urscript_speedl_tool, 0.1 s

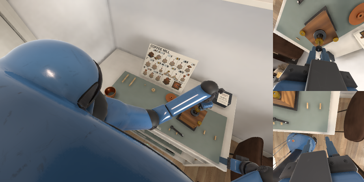R 475 709 17, 7 97 25, 96 0 -29, 47. L 410 666 313, 30 95 2, -9 0 100, 21. Base. Camera 882, 0 84 54, 100 0 0

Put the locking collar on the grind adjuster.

speedl(in_tool([0.000, 0.000, 0.000, 0.00, 0.00, 0.00]), a=5) # right
rq_move(128) # right
speedl(in_tool([0.019, 0.000, 0.061, 0.00, 0.00, 0.00]), a=5) # left
rq_move(212) # left
set_base([0.000, 0.000, 0.00])
